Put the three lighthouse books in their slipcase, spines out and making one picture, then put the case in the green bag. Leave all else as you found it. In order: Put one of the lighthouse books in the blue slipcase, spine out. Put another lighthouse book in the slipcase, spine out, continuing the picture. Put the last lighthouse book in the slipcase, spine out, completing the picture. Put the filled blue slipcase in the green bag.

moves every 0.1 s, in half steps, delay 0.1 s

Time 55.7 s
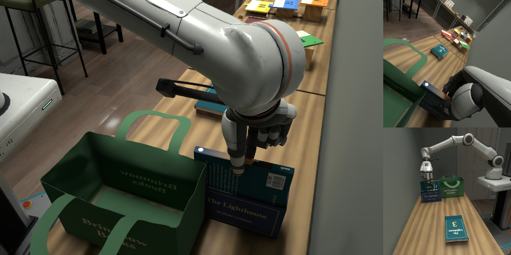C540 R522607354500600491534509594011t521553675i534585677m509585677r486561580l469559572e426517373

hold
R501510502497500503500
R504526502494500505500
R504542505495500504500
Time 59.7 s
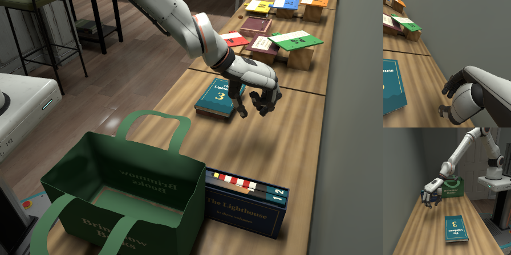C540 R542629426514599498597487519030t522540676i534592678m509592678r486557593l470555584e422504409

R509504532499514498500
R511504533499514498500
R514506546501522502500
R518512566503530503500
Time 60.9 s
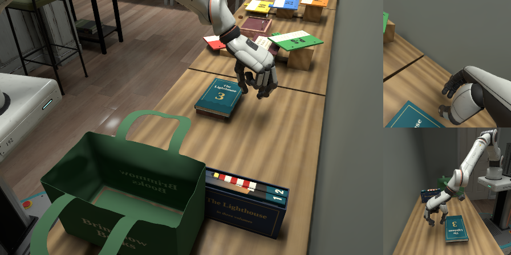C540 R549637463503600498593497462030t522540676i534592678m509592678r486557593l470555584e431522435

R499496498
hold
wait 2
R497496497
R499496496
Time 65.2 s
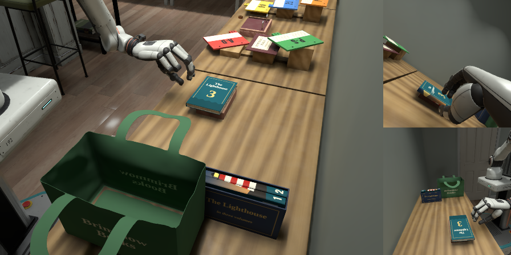C540 R493639488561574472567432469030t521541677i534592678m509592678r486557593l470555584e402522470

R503534497486500469500
R509536495487498466500
R518532490489498472500
R527526485490498479500
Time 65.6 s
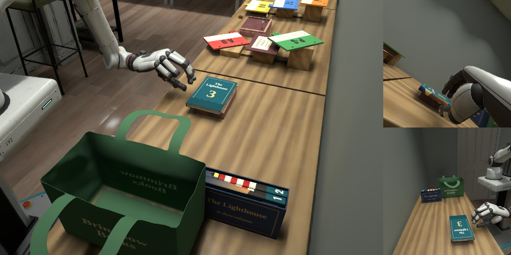C540 R494645487575556466551417477030t521541677i534592678m509592678r486557593l470555584e406540478

R535514483495500488500
R535506480499500496500
R531500484
R525498486t500504500i500499501m500497500
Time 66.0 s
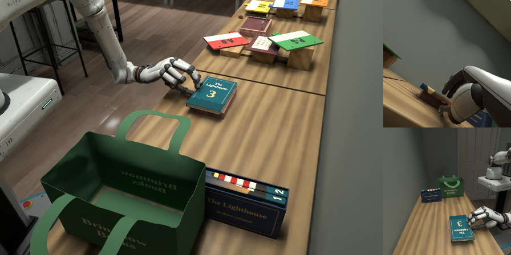C540 R502648484580547464543412481030t521541677i534592678m509592678r486557593l470555584e412551477

R515496492t500506500i500496501m500495500
R506498495t500506500i500495500m500495500
R502498499t500506500i500493500m500495500
Rt500501500i500494500m500499500
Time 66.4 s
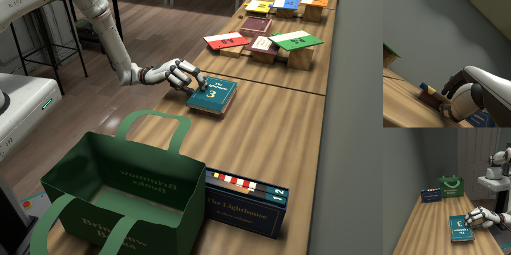C540 R506648482580547464543412481022t521545677i534589678m509588678r486557593l470555584e414551475

Rt501507498i499496499m500497499
R500498497t502521493i498491496m500491496r500501497l500501497
Rt504534487i497485494m499485493r500500496l501500496
Rt504536485i498484493m499484492r500500496l501501496
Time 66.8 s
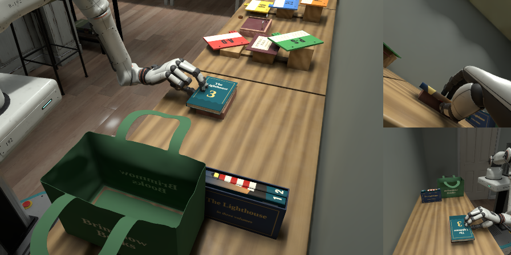C540 R506648482581547464543412481017t521548677i533586678m509587678r486558592l470556583e414551475

Rt504535486i498483494m499482492r500500496l501501496
Rt504533487r500500496
R499500498r500501496l500501497
R499490498r499501496l500501497
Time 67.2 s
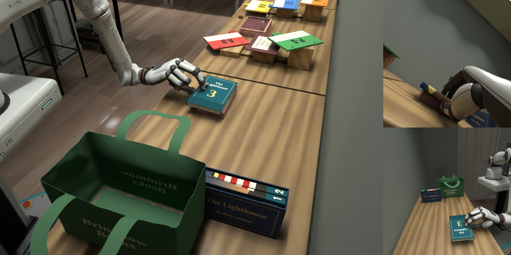C540 R506648482581546464542411481015t521550676i534586678m509587678r486557586l470557578e414551475

R499474498502500506500
R500452497504500510500r499501496l500501497
R502432496505498512500
R508420482500496516500i496482493r500501497l500501497
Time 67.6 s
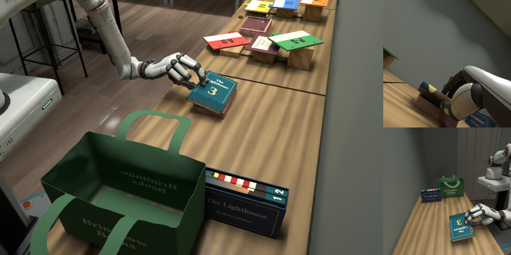C540 R506641482579550465546413480012t522552675i534586678m509586678r486558582l469559574e413545474

R516418467494494521500t503529488r500502498
R529430451490490525500
R535444440487486527500
R535456437487484527500t503527490i497481493m499482491r500502499
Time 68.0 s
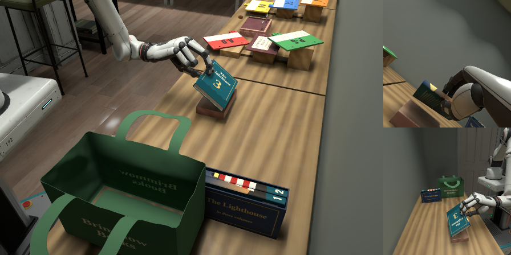C540 R511627474572561467561422487010t521554675i533586678m509586678r486560580l469559572e412522463

R534462439487482527500
R531464438487482527500
R527466439488482526500
R525464438490480528500
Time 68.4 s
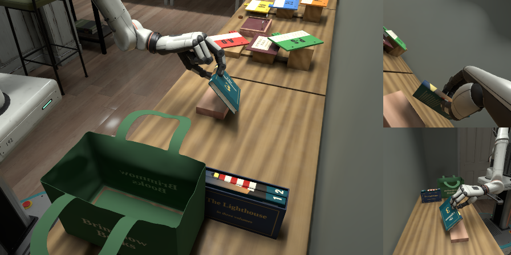C540 R518620461561573468577437504011t521554675i533586678m510586678r486561579l469559572e410506445

R523464435490480528500
R523460429491478526500
R522458425490478525500
R521456418490478525500
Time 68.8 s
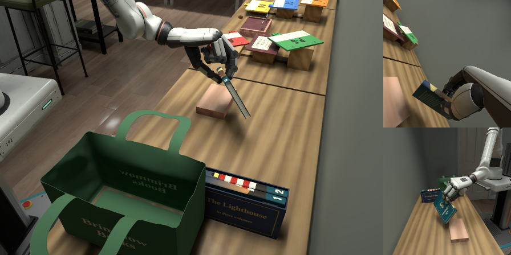C540 R522614447549582470587456521011t521554675i533586678m510586678r486562579l469559572e404494428

R519456415491480526500
R516456409492478528500
R515456407493478525500
R511462416496480522500
